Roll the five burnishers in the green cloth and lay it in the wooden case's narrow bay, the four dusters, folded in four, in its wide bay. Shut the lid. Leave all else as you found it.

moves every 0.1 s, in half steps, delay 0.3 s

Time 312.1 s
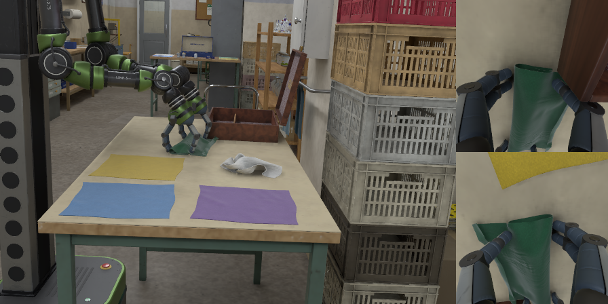C514 R462606671500600501402500517065t500458645i512541647m488540647e363535650 L471606726500600500600500491065t500542645i512460646m488460647e373534756

hold
Rm500501500
hold
hold
R498504501t500505500i500495500m500495500 Lt500495500i500505500m500505500
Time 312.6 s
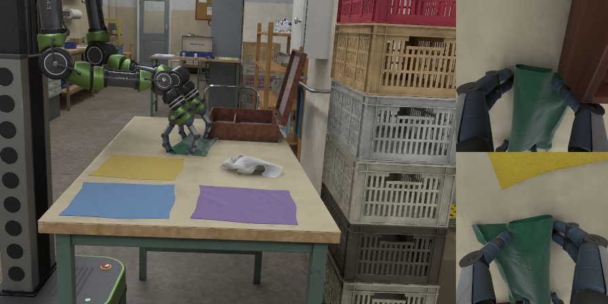C514 R462606671500600500402500517066t500458645i512541646m488541646e363535650 L471606726500600500600500491065t500542645i512460646m488460647e373534756

hold
R498502501t500505500 Lt500495500i500505500m500505500
Rt500505500i500495500m500495500 Lt500495500i500505500m500505500
R496500499t500505500i500495500m500495500 Lt500495500i500505500m500505500
Rt500505500i500495500m500495500 Lt500495500i500505500m500505500
Rt500505500i500495500m500495500 Lt500495500i500505500m500505500
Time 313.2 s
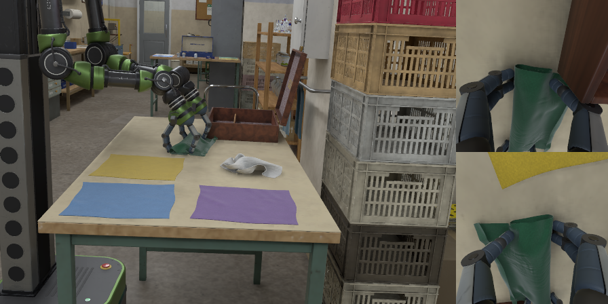C514 R463606671500600500402500517058t500463645i512538646m488537646e363535650 L471606726500600500600500491055t500536645i512465647m488465647e373534756

R498502501t500505500i500495500m500495500 L497500499t500495500i500505500m500505500
R498502501t500505500i500495500m500495500 Lt500495500i500505500m500505500
Rt500505500i500495500m500495500 Lt500495500i500505500m500505500
Rt500505500i500495500m500495500 Lt500495500i500505500m500505500
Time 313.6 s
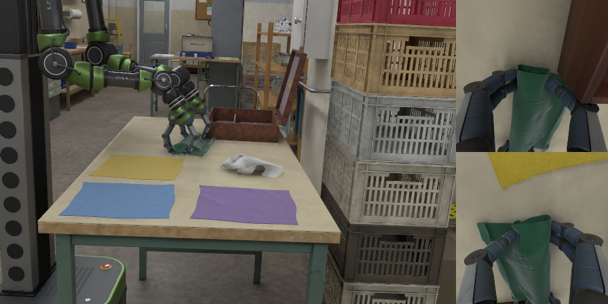C514 R462606671500600500402500518047t500468645i512533646m488532646e363535650 L471606726500600500600500491044t500531646i512470647m488470647e373534756

Rt500505500i500495500m500495500 Lt500495500i500505500m500505500
Rt500505500i500495500m500495500 L498502501t500495500i500505500m500505500
Rt500505500i500495500m500495500 Lt500495500i500505500m500505500
Rt500505500i500496500m500495500 L498500501t500495500i500505500m500505500
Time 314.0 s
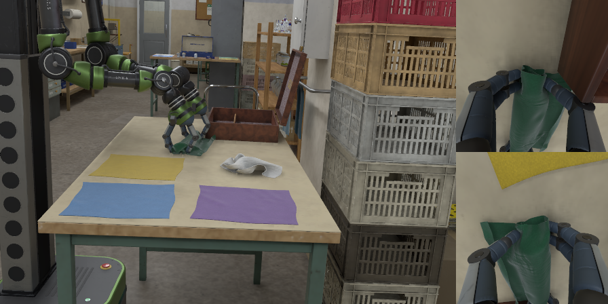C514 R462606671501600500402500518037t500473645i512528646m488527646e363535650 L471606726500600500600500491033t500525645i512476647m488476647e373534756

Rt500505500i500496500m500495500 Lt500495500i500505500m500505500
Rt500505500i500496500m500495500 Lt500495500i500505500m500506500
R497500499t500505500i500496500m500495500 Lt500495500i500505500m500506500
Rt500504500i500496500m500495500 Lt500495500i500505500m500506500
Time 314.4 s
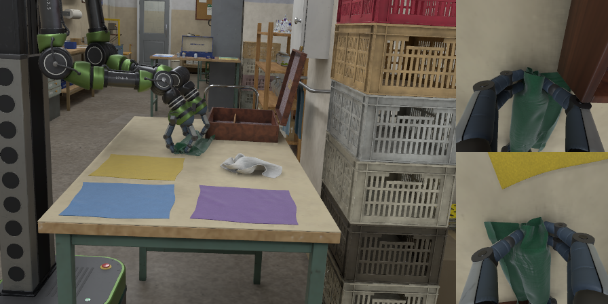C514 R462606671501600500402500518027t500478645i512523646m488522647e363535650 L471606726500600500600500491022t500520645i512481647m488481647e373534756

R497502499t500505500i500496500m500495500 Lt500495500i500505500m500506500
R498502501i500496500m500495500 Lt500495500i500505500m500506500
Rt500505500i500496500m500495500 L498500501t500495500i500505500m500507499
Rt500505500i500496500m500494500 Lt500495500i500505500m500507499
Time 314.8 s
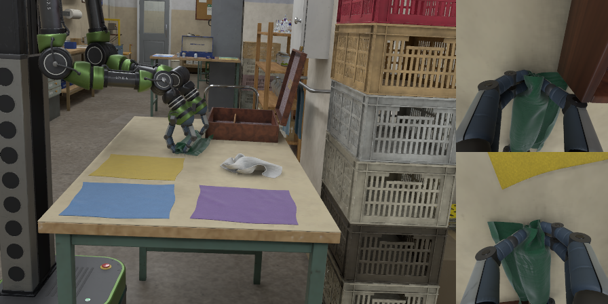C514 R462606671500600501402500517017t500483645i512518646m488517647e363535650 L471606726500600500600500491011t500515646i512487647m488486647e373534756

Rt500505500i500496500m500494500 Lt500494500i500505500m500507499
Rt500505500i500496500m500494499 Lt500494500i500506500m500507500
R497502499t500505500i500495500m500493499 L498500501t500498499i500506499m500507499
R497500499t500506500i500495500m500493499 Lt500499499i500507499m500503499
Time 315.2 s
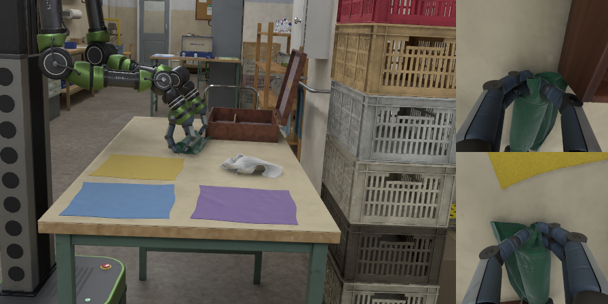C514 R462606671500600501402500517009t500488646i512514646m488514647e363535650 L471606726500600500600500491003t500511646i512492647m488490648e373534756

Rt500501499i500495500m500493499 Lt500494497i500504498m500506497
R497502499t500500499i500495500m500493499 L500500500502500499500t500490496i500505497m500508496
Ri500494500m500497499 Lt500487495i500507496m500510496
Ri500494500 L498498501
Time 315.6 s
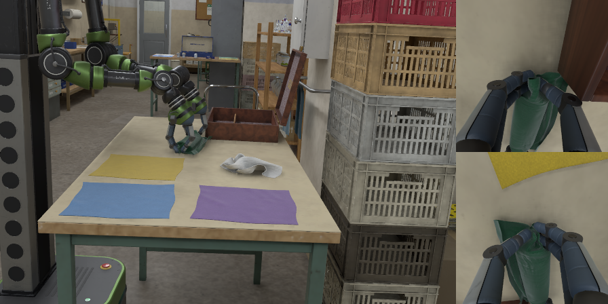C514 R462606671500600501402500517003t500491646i512510647m488511648e363535650 L471606726500600500600500491001t500511646i512495648m488492648e373534756

Ri500493499
Ri500497499m500497499 L499500503
Rt500505498i500496498m500494498
Rt500509497i500494497m500491497
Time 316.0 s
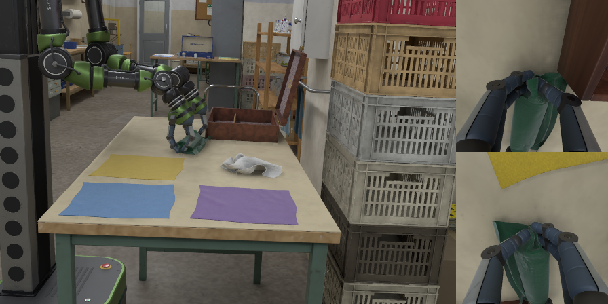C514 R462606671500600501402500517002t500488646i512506648m488510648e363535650 L471606726500600500600500491000t500509646i512494647m488492648e373534756

R498500501t500509496i500493496
Ri500493497
Rm500492497
R499502498
hold
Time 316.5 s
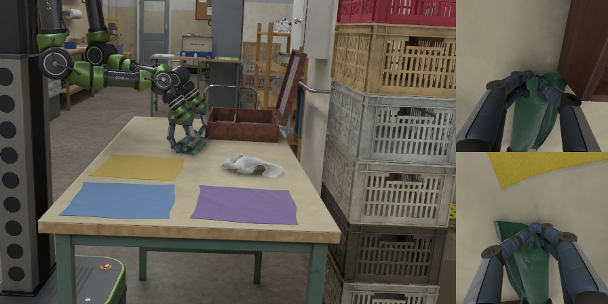C514 R462606671500600501402500517001t500490645i512506647m488509647e363535650 L471606726500600500600500491000t500509646i512494647m488492648e373534756

hold
hold
hold
hold
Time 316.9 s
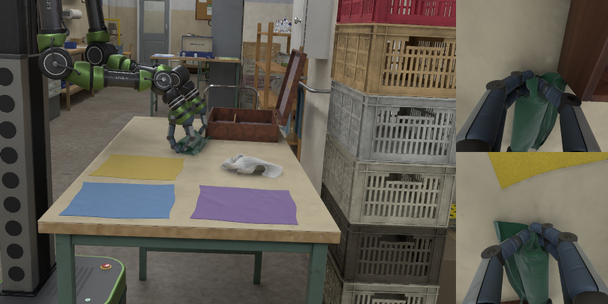C514 R462606671500600501402500517000t500490645i512506647m488509647e363535650 L471606726500600500600500491000t500509646i512494647m488492648e373534756

Rt500510496i500492496m500491496 Lt500488495i500509496m500511496
Rt500515493i500488494m500487494 Lt500482492i500513494m500515493
R498500501t500517492i500486493m500485493 Lt500480490i500515493m500516492
L498498501
R498496501 L498496501m500516492
R498494501 L498494501
R498490501 L497488499
R499486503 L499484498
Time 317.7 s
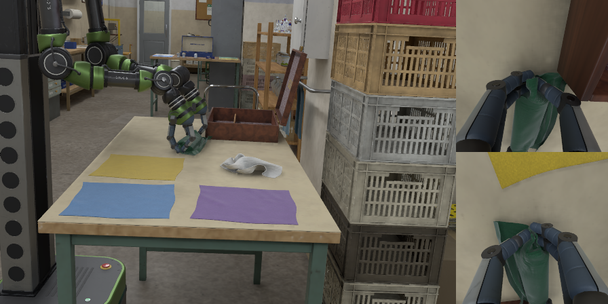C514 R462606671500600501402500517000t500491645i512505647m488508647e363535650 L471605726500600500600500491000t500509646i512494647m488493647e373534756

R499480503 L499480496
R499478504 L499478496
R499476504 L498476494m500516493
R499474504 L496474495
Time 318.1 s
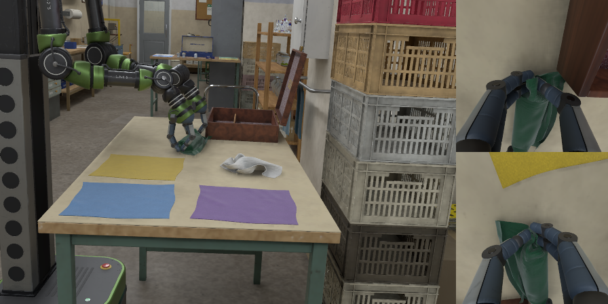C514 R462604672500600501402500517000t500491645i512505647m488507647e363535650 L471604726500600500600500491000t500509646i512494647m488493647e373534756

R498474505 L498474494
R498476505 L497476497
R499478504 L499478496
R499482503 L499482496
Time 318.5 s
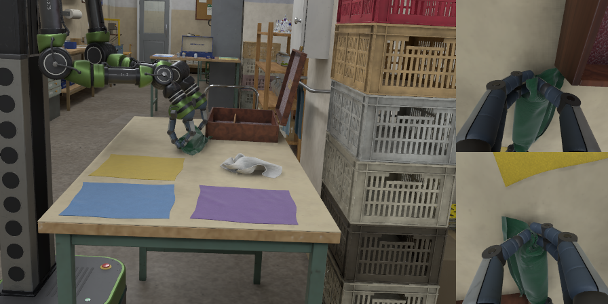C514 R463600672500600500402500517000t500491645i512505647m488507647e363535650 L471600725500600501600500491000t500509646i512494647m488493647e373534756

hold
R499492503
L497496499
hold
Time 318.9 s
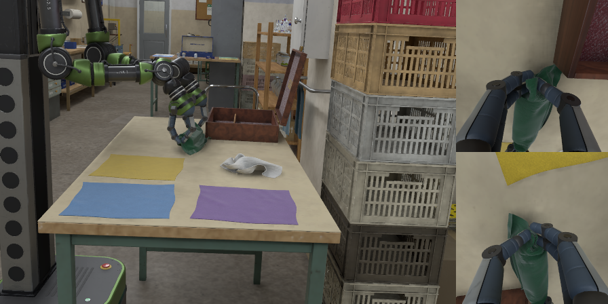C514 R463597673500600500402500517000t500491645i512505647m488507647e363535650 L471597725500600501600500491000t500509646i512494647m488493647e373534756

hold
hold
hold
R496492499 L496490499
R494482500 L494482500
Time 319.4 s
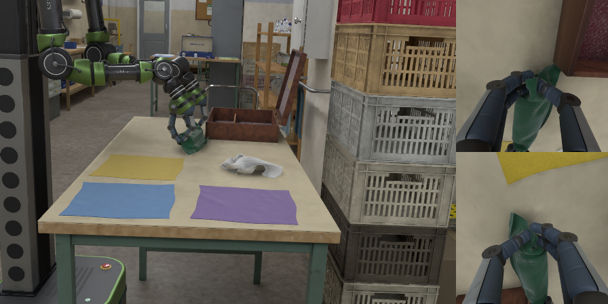C514 R463597673500600500402500517000t500491645i512505647m488507647e363535650 L471597725500600501600500491000t500509646i512494647m488493647e372534756

R490472501 L490472501
R488466502 L487466500
R487460500 L485460501
R485456501 L485456501
R485454501 L485456501
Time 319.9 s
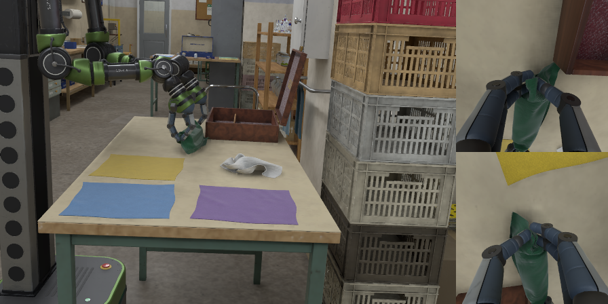C514 R462594673500600500402500518000t500491645i512505647m488507647e362535650 L470594725500600500600500491000t500509646i512494647m488493647e371534756

R485454501 L485454501
R485456501 L485456501
R485458501 L487458500
R487464500 L489466499
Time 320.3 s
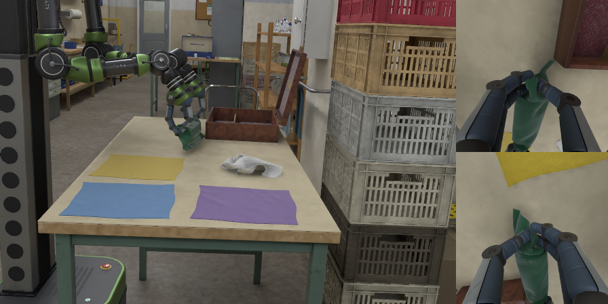C514 R460588673501600500402500517000t500491645i512505647m488507647e360535649 L468588725500600500600500491000t500509646i512494647m488493647e370535757

R490472501 L490472501
R494482502
R496490501
hold
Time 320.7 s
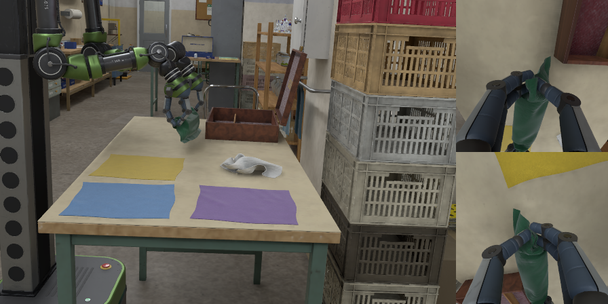C514 R458582673500600500402500517000t500491645i512505647m488507647e359535649 L466581725500600500600500491000t500509646i512494647m488493647e369535757

hold
hold
hold
B500501500
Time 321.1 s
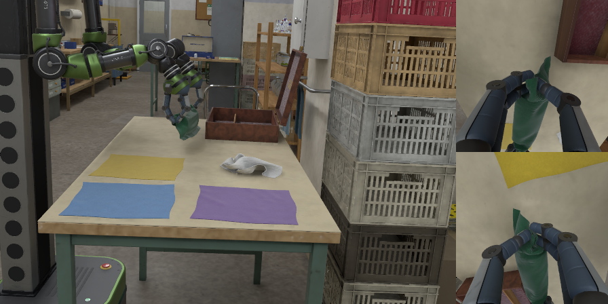C514 R458580673500600500402500517000t500491645i512505647m488507647e359535649 L466580725500600500600500491000t500509646i512494647m488493647e368535757

B500502500
B500504500
L498498501 B500505500
B501507500
B501508500
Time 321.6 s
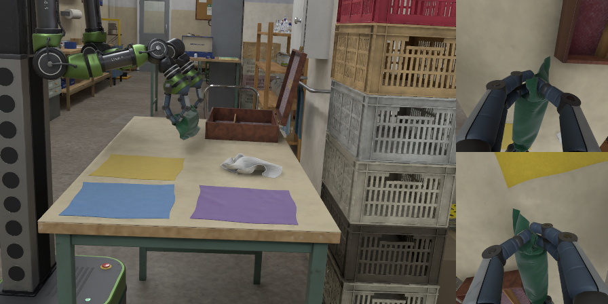C514 R458580674500600501402500517000t500491645i512505647m488507647e359535650 L466580726500600501600500491000t500509646i512494647m488493647e368535758

B500509500
L498498501 B500509500
B501510500
B501510500
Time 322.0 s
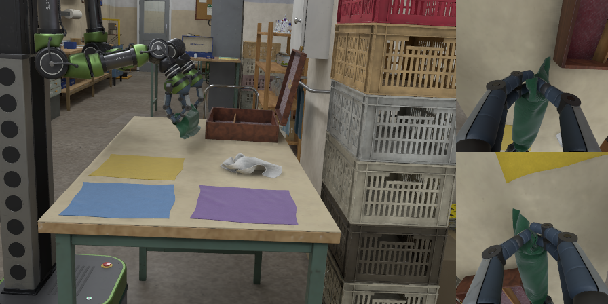C514 R458580677500600500402500517000t500491645i512505647m488507647e359535653 L466580729500600501600500491000t500509646i512494647m488493647e369535761

B500510500
B500510500
B501510500
B501509500
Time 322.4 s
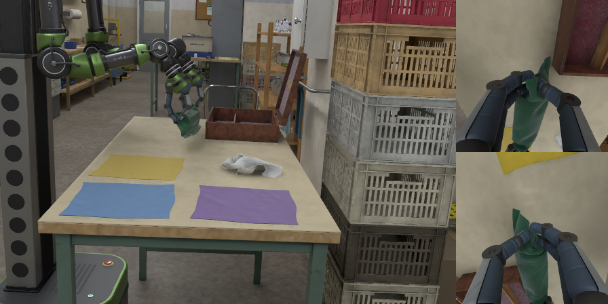C514 R458580682500600500402500517000t500491645i512505647m488507647e359535658 L467580733500600501600500491000t500509646i512494647m488493647e369535766

B500507500
B500506500
B500505500
B500504500
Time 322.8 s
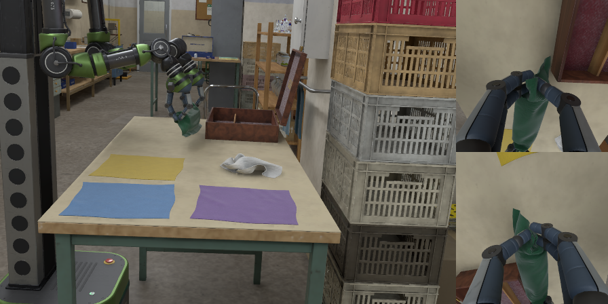C514 R459580686500600500402500517000t500491645i512505647m488507647e360535661 L467580737500600500600500491000t500509646i512494647m488493647e369535770

hold
hold
B500501500
B500503500
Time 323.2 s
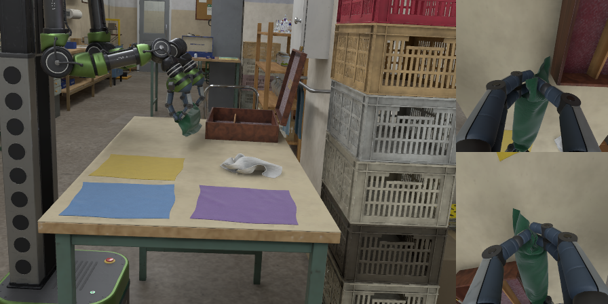C514 R459580687500600500402500517000t500491645i512505647m488507647e360535663 L467580739500600500600500491000t500509646i512494647m488493647e369535771

B501505500
B501506500
B500507500
B500508500
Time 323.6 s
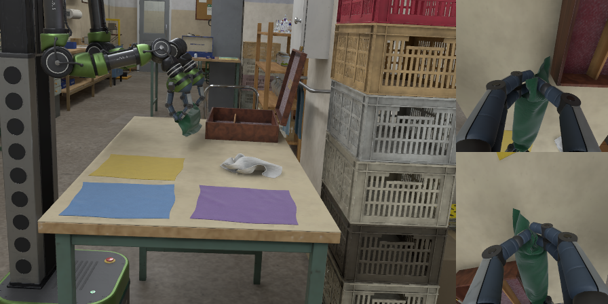C514 R459580688500600501402500517000t500491645i512505647m488507647e360535664 L467580740500600501600500491000t500509646i512494647m488493647e370535772

B500509500
B501510500
B501510500
B501510500
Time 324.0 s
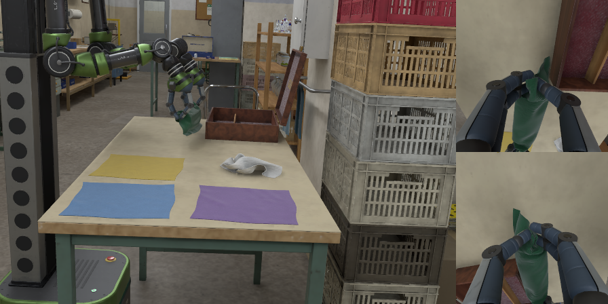C514 R459580692500600500402500517000t500491645i512505647m488507647e360535668 L467580743500600501600500491000t500509646i512494647m488493647e370535776

B500510500
B500510500
B500509500
B500508500
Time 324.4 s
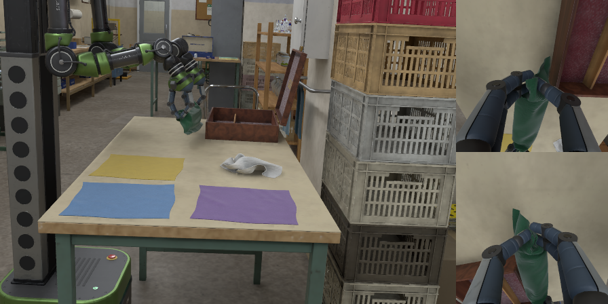C514 R459580696500600500402500517000t500491645i512505647m488507647e360535672 L468580748500600501600500491000t500509646i512494647m488493647e370535780

B500507501
B501505501
B501504500
hold
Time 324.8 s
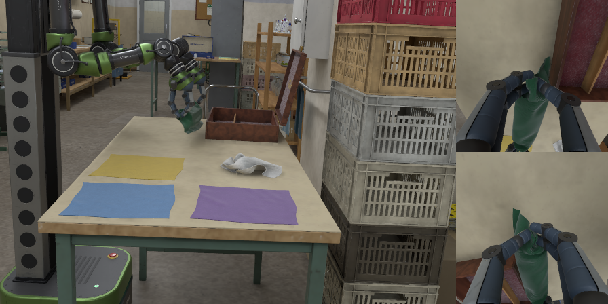C514 R459580700500600500402500517000t500491645i512505647m488507647e360535676 L468580752500600500600500491000t500509646i512494647m488493647e370535784

B500502500
B500502500
B500504500
B500506500
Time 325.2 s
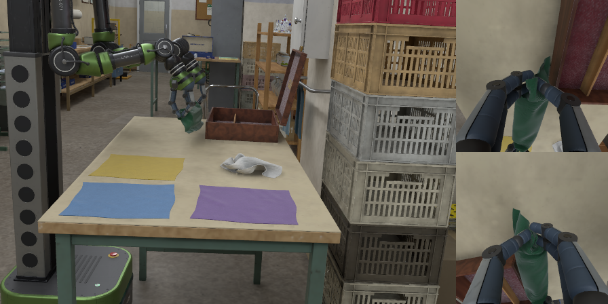C514 R460580701500600500402500517000t500491645i512505647m488507647e361535677 L468580753500600500600500491000t500509646i512494647m488493647e370535785

B500508500
B500507500
B500505500
hold
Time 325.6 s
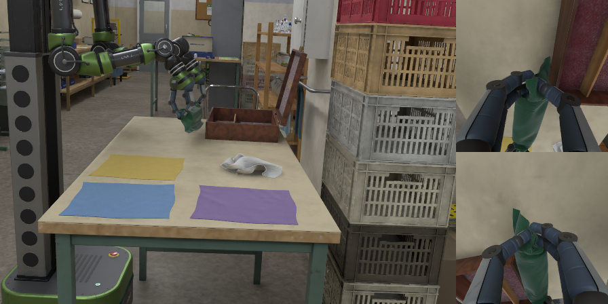C514 R460580703500600501402500517000t500491645i512505647m488507647e361535679 L468580755500600501600500491000t500509646i512494647m488493647e370535787

hold
hold
hold
hold
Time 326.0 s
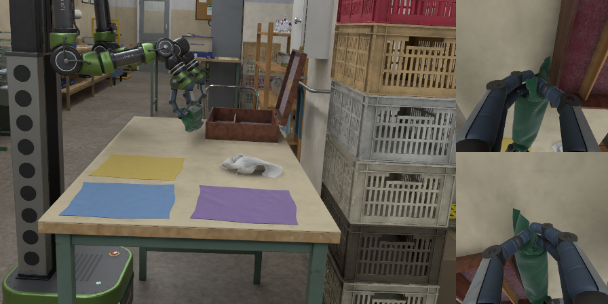C514 R460580705500600500402500517000t500491645i512505647m488507647e361535681 L468580757500600500600500491000t500509646i512494647m488493647e370535789

hold
R498498513t500516492i500485493m500486493 L496500514500498500500m500516492
R500500525500498500500m500485493 L496500525500494500500t500479489i500516492m500517492
R501500540t500517491 L497500539500490500500
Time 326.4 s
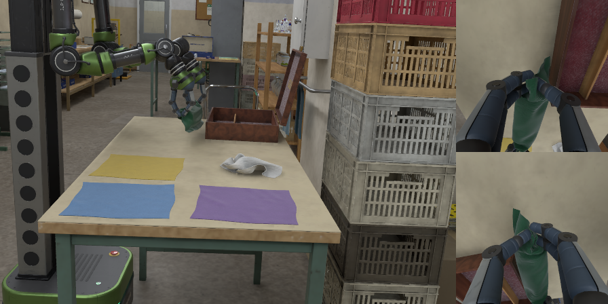C514 R460580705500600500402500517000t500491645i512505647m488507647e361535681 L468580756500600501600500491000t500509646i512494647m488493647e370535789

R504502547500496500500 L495500548500488500500
R505502558 L496502556499486498500
R506502561500496500500 L498502562499484498500
R508502567500496500500 L499502566499484498500
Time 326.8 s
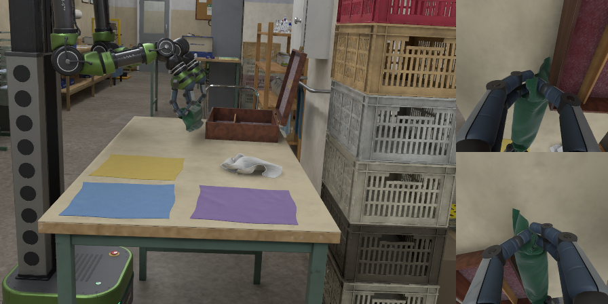C514 R460580710500600500401500516000t500492644i512505647m488507647e363535681 L468580762500600501600500496000t500509646i512494647m488493647e369535790

R508504567500496500500 L499502566500482500500
R509502564500496500500 L499504564500482500500
R509502563502494499500 L500504561500482500500
R511502562502494499500 L504502560500482500500
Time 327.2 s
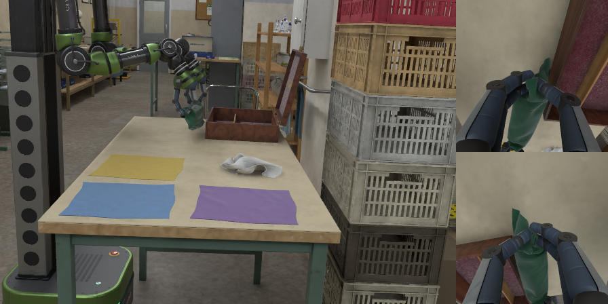C514 R462581720500600500401500514000t500492644i512505647m488507647e368535684 L468581772500600500600500504000t500509646i512494647m488493647e367535791

R513502561502494499500 L503502558502482499500
R514502561502494499500 L506502559502482499500
R514502561500494500500 L507502559502482499500
R516502560500494500500 L511502557500482500500
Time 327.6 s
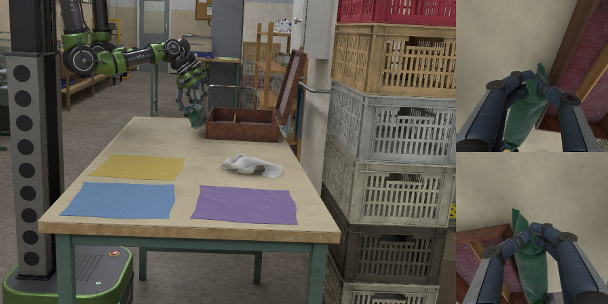C514 R464582730500600500401500511000t500492644i512505647m488507647e373534687 L469582782500600500599500514000t500509646i512494647m488493647e366535791

R519502555500494500500 L514502552500482500500
R522502545 L517502543500484500500
R526502533502496499500 L519504531
R531502521 L525502519
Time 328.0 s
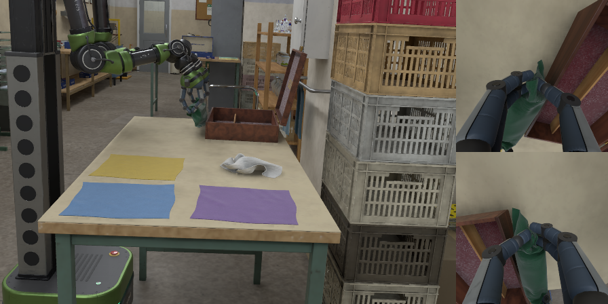C514 R467582740500600500400500508000t500492644i512505647m488507647e378533692 L471582791500600500597500524000t500509646i512494647m488494647e367535791

R538502512 L533502510
R542502507 L541502503
R547502503 L545502502499498498500
R549502502 L548500498
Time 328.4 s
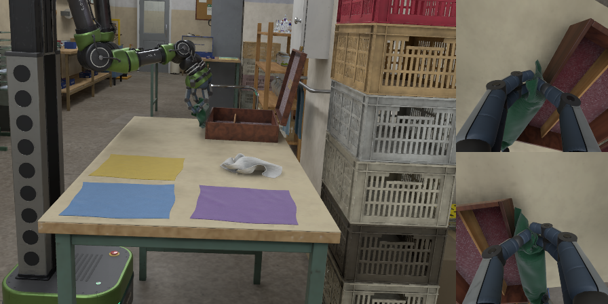C514 R472583744500600500400500506000t500492644i512505647m488507647e383531696 L475583796500600500596500528000t500509646i512494647m488494647e372535791

R549502502 L548502498
R547502501 L546502497
R544502500 L546502497
R544502498 L543504496
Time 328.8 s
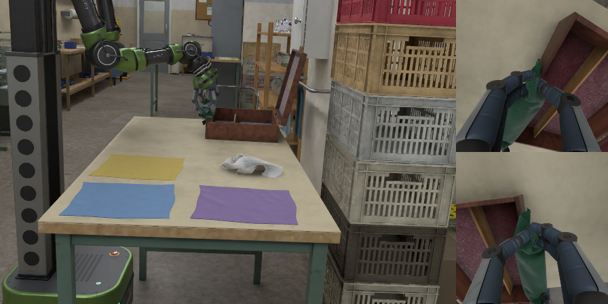C514 R480584745500600500400500506000t500492644i512505647m488507647e390529699 L482584796500600500596500529000t500509646i512494647m488494647e379534791

R542506498 L543506496
R539508497 L540506495
R533510497 L534508495
R527512497 L528512495
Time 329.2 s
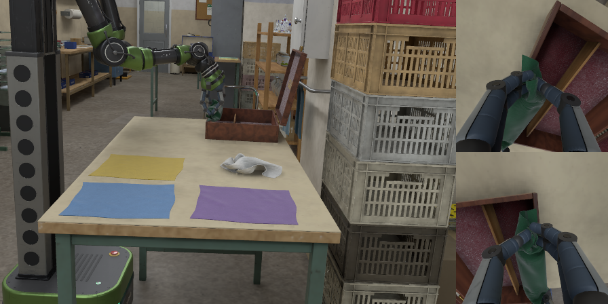C514 R488585745500600500400500506000t500492644i512505647m488507647e396526701 L490585796500600500596500529000t500509646i512494647m488494647e386532791

R520516497 L521516495
R516522499 L518522496
R515526499 L513526495
R510524499 L509526497
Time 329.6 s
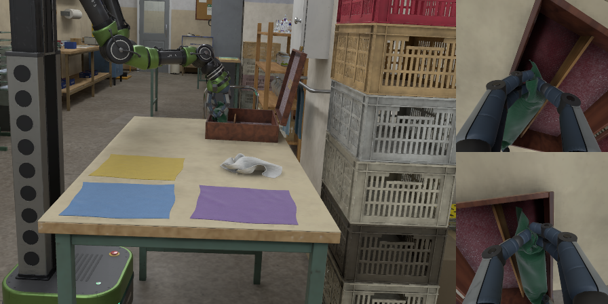C514 R493587744500600500400500506000t500492644i512505647m488507647e400524702 L495587796500600500596500529000t500509646i512494647m488494647e391531791

R508522497 L508522497
R502514499
hold
hold
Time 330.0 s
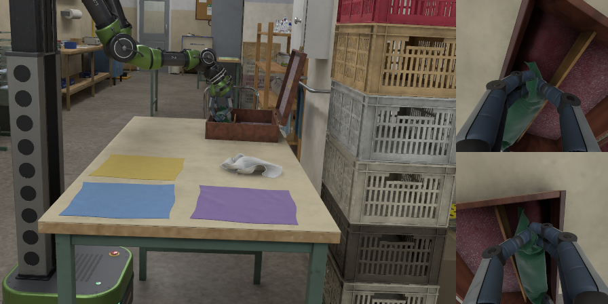C514 R495591744500600501400500506000t500492644i512505647m488507647e402523703 L497591796500600500596500529000t500509646i512494647m488494647e394530791

L497498499
hold
hold
hold
hold
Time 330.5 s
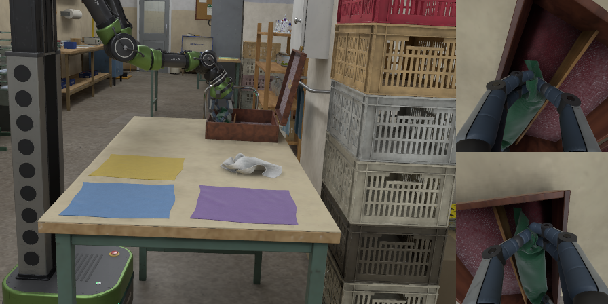C514 R495592744500600501400500506000t500492644i512505647m488507647e403523703 L498592796500600500596500529000t500509646i512494647m488494647e394530791

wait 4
R500502500 L499502498
R503506501 L502506499
R503510501 L503510501
R503510503 L503510503
R503510503 L503512503
R501510504 L503510501
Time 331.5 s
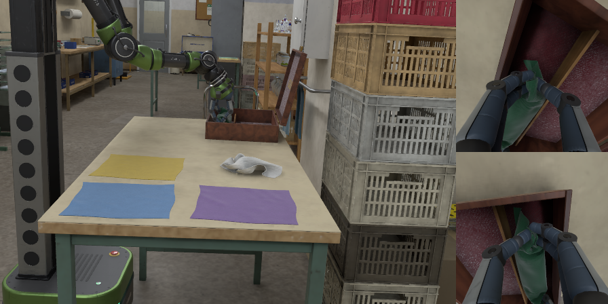C514 R496593744500600501400500506000t500492644i512505647m488507647e403522704 L498593796500600500596500529000t500509646i512494647m488494647e394530791

R501512502 L503512501
R500512500 L500512500
R500514500 L500512500
R500512500 L499512498
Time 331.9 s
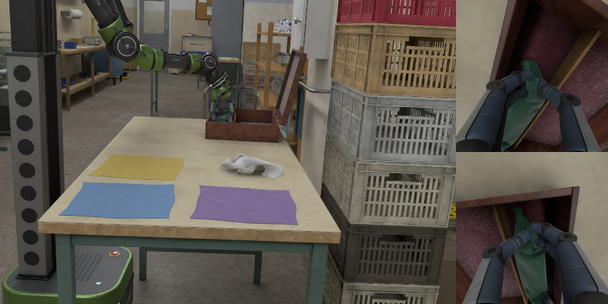C514 R497596745500600501400500506000t500492644i512505647m488507647e405521705 L499596796500600500596500529000t500509646i512494647m488494647e395530791

R500512500 L499512498
R499512498 L499512498
R497512499 L499510498
R497512499 L497510499
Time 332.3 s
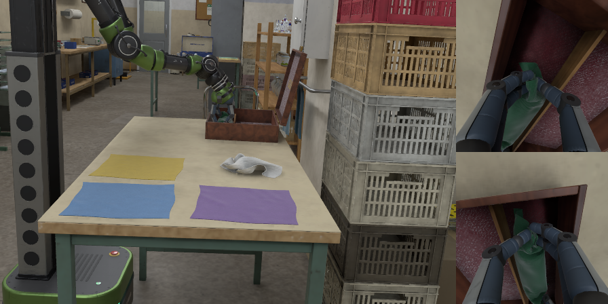C514 R497598745500600500400500506000t500492644i512505647m488507647e406521705 L499598797500600500596500529000t500509646i512494647m488494647e396529791

R497510499 L497508499
L497506499
hold
hold
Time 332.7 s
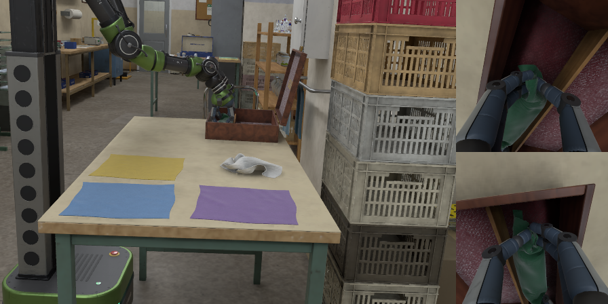C514 R497600745500600501400500506000t500492644i512505647m488507647e406520705 L499600797500600500596500529000t500509646i512494647m488494647e397529791

hold
hold
hold
hold
hold
